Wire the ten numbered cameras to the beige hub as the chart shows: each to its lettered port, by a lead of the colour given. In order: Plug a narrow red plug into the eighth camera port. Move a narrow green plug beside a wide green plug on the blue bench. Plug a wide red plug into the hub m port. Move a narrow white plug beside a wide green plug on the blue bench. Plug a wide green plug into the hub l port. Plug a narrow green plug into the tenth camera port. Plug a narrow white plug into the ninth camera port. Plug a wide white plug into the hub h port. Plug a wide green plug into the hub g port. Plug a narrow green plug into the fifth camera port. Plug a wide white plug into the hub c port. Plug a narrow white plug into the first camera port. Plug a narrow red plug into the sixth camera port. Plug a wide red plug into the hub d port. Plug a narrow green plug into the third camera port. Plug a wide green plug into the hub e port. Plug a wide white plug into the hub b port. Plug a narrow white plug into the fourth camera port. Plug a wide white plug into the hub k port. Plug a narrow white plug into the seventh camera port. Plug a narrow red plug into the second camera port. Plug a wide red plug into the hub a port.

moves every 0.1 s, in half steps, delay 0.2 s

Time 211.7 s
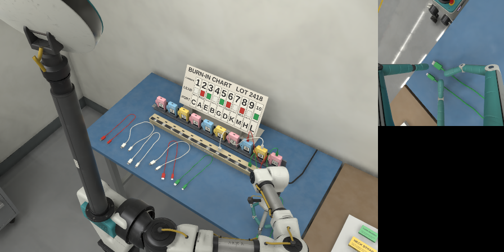C549 R559873428485594469541534584034t500458681i513507668m487507668e560776363

R480554480499502498500t500496502
R482556479t500496502
R489536490t500496502
R494516496502500499500t500496502
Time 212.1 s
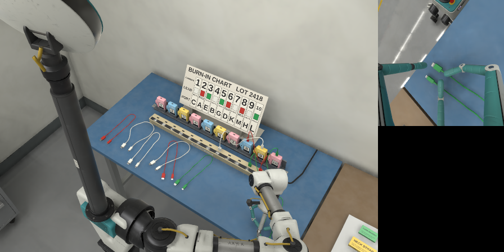C549 R557881425485594469542535584038t500453684i513507668m487507668e559779362

Rt500496502
Rt500496501
Rt500496501
Rt500496501
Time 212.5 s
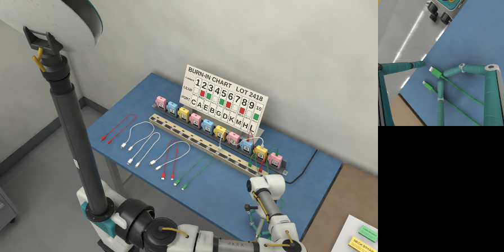C549 R557883425485594470542534584041t500448686i513506667m487506667e559780362

R497500499t500518493i498500500m503500500
R498498501t500523486i496499500m505498500
R498496501t500519486
Rt500508489i496498501m504498501
